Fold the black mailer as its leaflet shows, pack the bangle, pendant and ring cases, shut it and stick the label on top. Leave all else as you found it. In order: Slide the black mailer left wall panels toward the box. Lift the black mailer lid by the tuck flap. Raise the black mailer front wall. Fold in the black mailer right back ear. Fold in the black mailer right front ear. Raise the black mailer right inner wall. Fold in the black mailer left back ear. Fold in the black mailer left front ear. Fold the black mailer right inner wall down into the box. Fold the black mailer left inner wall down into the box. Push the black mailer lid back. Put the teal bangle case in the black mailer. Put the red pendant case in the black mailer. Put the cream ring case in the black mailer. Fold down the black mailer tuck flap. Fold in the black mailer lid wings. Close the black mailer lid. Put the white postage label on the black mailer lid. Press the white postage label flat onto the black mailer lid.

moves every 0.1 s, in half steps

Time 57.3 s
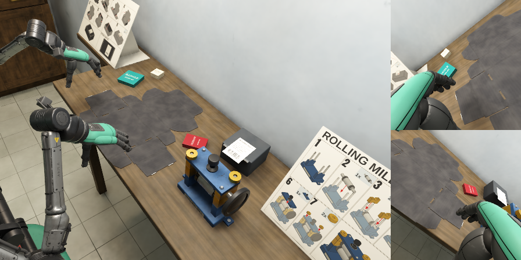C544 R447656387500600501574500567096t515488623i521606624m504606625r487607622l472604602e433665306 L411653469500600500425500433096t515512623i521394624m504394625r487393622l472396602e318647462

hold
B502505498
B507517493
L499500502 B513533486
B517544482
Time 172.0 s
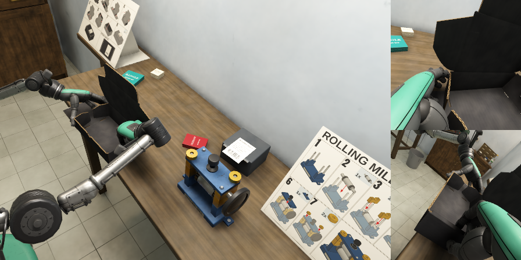C544 R457675410484597517433477570003t516535623i516563625m506544568r490541561l479541555e426645330 L422676446555560442428499430096t514528614i522379614m504378616r488383616l476420610e298675439

R499500502509500510500t502518493i503483494
Rt502519493i502482493m500500499r500500499
Rt502520492i502481493l500500499
hold
Rt503522491i504480492m500501499r499501499
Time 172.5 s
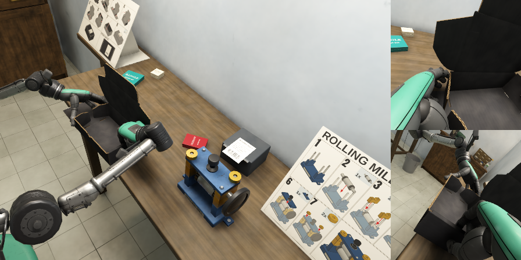C544 R457675410481596519434474570003t515535623i515562624m507544567r490541560l478540554e425646330 L422676446555561442428499430096t514528614i522379614m504378616r488383616l476420610e298675439

Rt503523490i504479491
R501500502t503524490i504478491
Rt503525489i503477490m500500499r500500499l500500499
Rt503525489i503476490
R498500501t503526488i504475489m500500499r500500499
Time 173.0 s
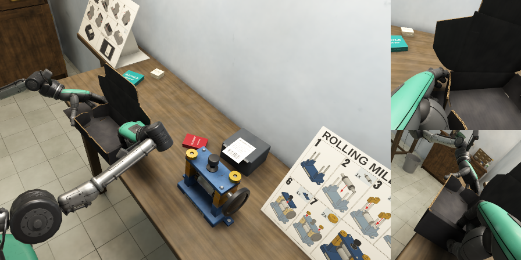C544 R457675410481596519433473570002t516536623i515562624m507544566r490542558l478541553e426645330 L421676446555560442428499430096t514528614i522379614m504378616r488383616l476420610e298675439

R500500500t504527487i505474488m500500499l501501499
Rt504528487r500501499
R501500502t504528486i505472487m500500499
Rt504529486
R500500500t504530485i505471485r500500499
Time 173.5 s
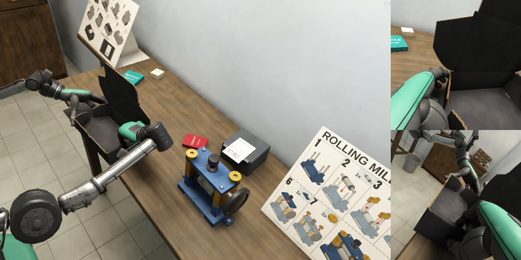C544 R457675410481596519433474570001t517537623i517562625m507544564r490543558l479541552e426645331 L421676446555560442428499430096t514528614i522379614m504378616r488383616l476420610e298675439

Ri504469485m500500499
Rt504532484i505469484l500500499
hold
Rt505533482i506470484m500501499r500501499
R499500502496500495500t502519492i503484493r500500499
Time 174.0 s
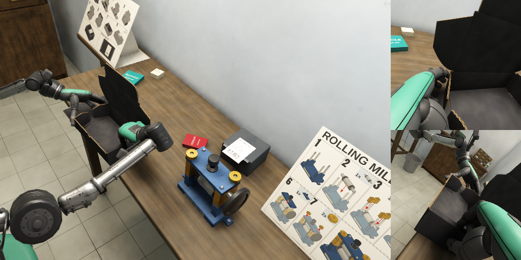C544 R457675409482597519433474570000t516538623i516557623m507545563r490543557l478541551e426645330 L421676446555560442428499430096t514528614i522379614m504378616r488383616l476420610e298675439

R493500506488500487500t500501500i500502501m500499500r500500501
R490500509479500479500t500498500i500504501m500499501r500500501l500500501
R491500511474500476500t500498500i500504501
R492500509474500476500
R496500507474500476500i499500500
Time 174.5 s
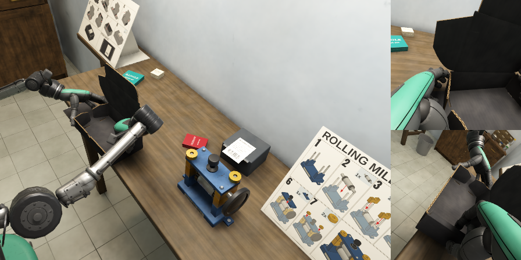C544 R456675410499600500431499572005t516533623i516561624m507545564r490543558l478542552e426644332 L421676446555560442428499430096t514528614i522379614m504378616r488383616l476420610e298675439

R497502505479500479500t500503499i500498500
hold
R499500502t500504499
R501500502498500501500
Rt500505499
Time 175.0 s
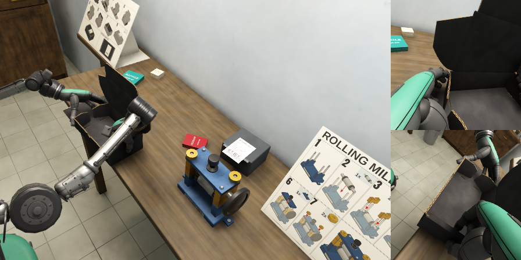C544 R457675410506599492431510572003t516534623i516559624m507545564r490543558l478542552e425642334 L421676446555561442428499430096t514528614i522378614m504378616r488383616l476420610e298675439

R499500502
Rt499498501i499503501m499499511r500497509l501498508
R498500501499500498500t499497501i499500501
R499502502497500497500t499497501
R500504500494500495500i500497500r500500502
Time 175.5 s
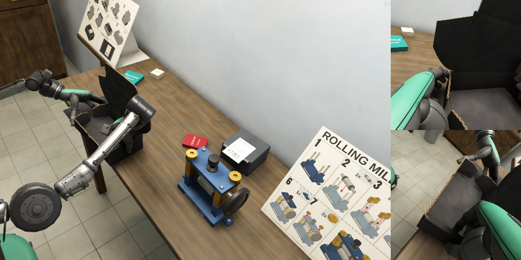C544 R456675411508599491431512572006t515530625i516560625m506543574r490540566l479539560e425642334 L421676446555560442428499430096t514528614i522378614m504378616r488383616l476420610e298675439

R501502502494500495500i501496500m500500501
R500500500496500495500
R500502500497500497500i500496501
R504500499506500505500i500496501 Ll498495498
R504498499515500514500i500495500 Ll500494497
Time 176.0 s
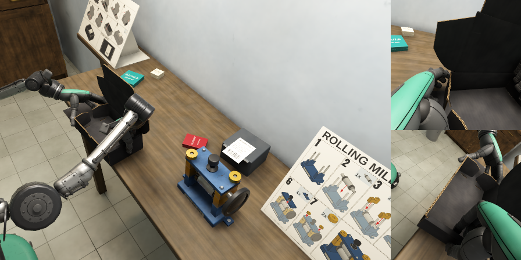C544 R456675411508599491431512571004t515530625i516555627m506543574r490540566l479539560e425642334 L421677446555560442428498430096t514528614i522379614m504378616r488383616l477419609e298675439

R505498496521500521500t500507499i501493498l500500499 Ll501494497
R505500494521500523500t502520494i504482492m500500498r500501498l500500498 Ll499493497
R507500494521500523500t504534486i506471484m500500497r500500497l500500497 Ll495495499
R503500495515500516500t506544478i505466477r500500497 Ll492500502
R501502498i500468478m500500497r500500497l501500497 Ll494507504
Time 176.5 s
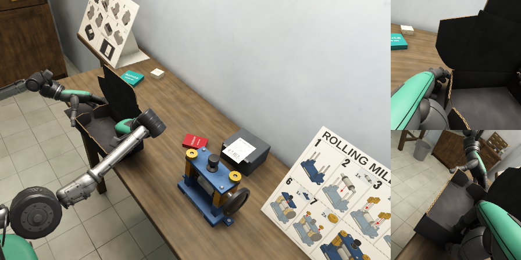C544 R456675410492599507431490572002t515531625i518548624m506546573r490540563l479540557e425644332 L421677445555560442428498430096t514527614i522379614m504378616r488383616l476412607e298675439

R502502499502500501500m500500497r500500497 Ll493507504
Rt507542478r500500497l501501498 Ll493508503
Ri507469479m500500497r500500497l500500498 Ll494510503
R500500500500500500500l500500498 L500500500500500500500l494511502
Rt508542479m500500497r500501497l500500498 L500502500l494507501
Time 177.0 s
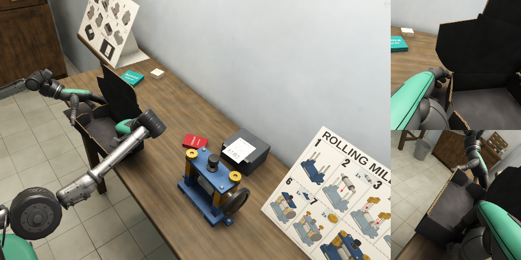C544 R457675410493600506431491572002t513532624i517549625m506548570r490540559l479540553e425644332 L422676446555561443428499430096t514527614i522379614m504378616r488383616l474421611e298675439

Ll494498499
R501500502 Ll497495498
Rt509541479m501499498r499501498l500501499 Ll500494497
R501500502502500501500 Ll502493497
R500498500509500508500 L502504499498500501500l503491497
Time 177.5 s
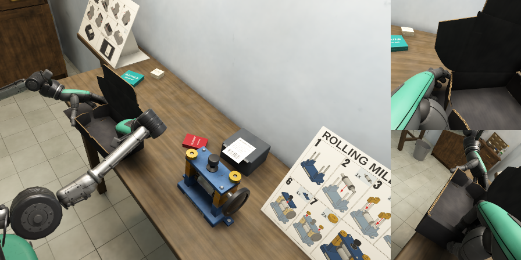C544 R457675410492599507431489572001t513533624i517550625m507547567r490541556l478541552e425644332 L422677446555560442428498430096t514527614i522379614m504378616r488383616l476415607e298675439

R501498498515500514500m500499498r500502499l500501499 L501504498498500501500l501493499
R503498495518500518500 L499504496498500501500l497500501
R501498498517500516500 L499504498l496505503
Ri508465478m500499498 L499504498499500502500l495511503
R500500500 Ll495513503
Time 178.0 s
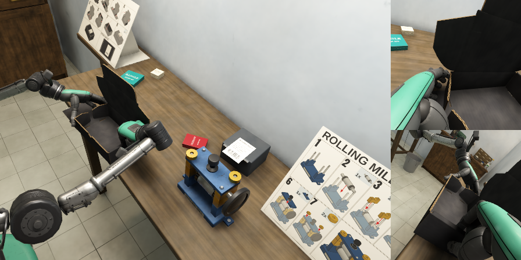C544 R457675410482597519433474570000t513534624i517552625m506546564r490543556l478542551e425646331 L422677446555560442428498430096t514528614i522379614m504378616r488383616l477414608e298675439

R498498501501500502500 Ll495516503
Ll495515502
Rt510537481i508466478m500500499 Ll493511501
R499500502497498497500t505519494i503482492 Ll492502500
R499500502491498490500t500499500i500500501m500500501 Ll491492499
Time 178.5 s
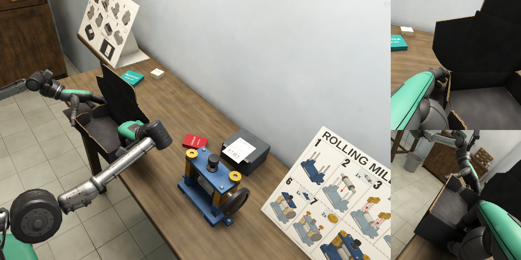C544 R457675410483597517433476570000t514534624i518552626m507546563r490543556l478542551e425646331 L422677445554561442428498431096t514528614i522379614m504378616r488383616l477425609e298675439

R497500503485500484500i500501500m500500501
R497500503482500482500t500499499i499501499
R499502502482500482500t500499499i499502499 Ll498490499
R499502502482500482500t500498499i499504499 Ll499489498
R501502502486500488500t501497500i498513500m500499504r500499502l500499501 L501508502l500489498
